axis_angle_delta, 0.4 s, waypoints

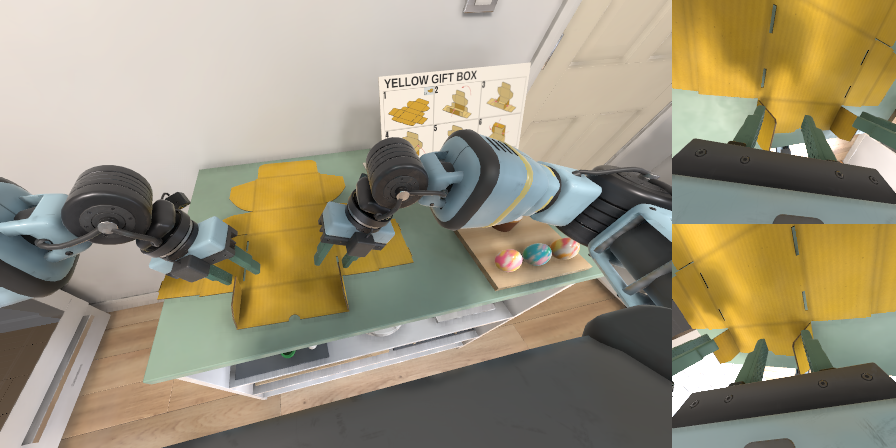R 433 -58 74, 2 40 -92, -6 -92 -40, 48. L 442 114 73, 0 -38 -92, -4 -92 38, 52. Base. Head -12 50. Camera 206 -16 452, 63 -13 -77, -21 -98 0

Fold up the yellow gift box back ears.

right position: 10.3 -4.2 -1.8; rotation: -1.00 0.05 0.01 11.3; gripper: 7.8
left position: 10.5 3.3 -1.8; rotation: 1.00 -0.02 -0.01 11.2; gripper: 7.8
base: 0.0 0.0 0.0
head: -0.2 0.0
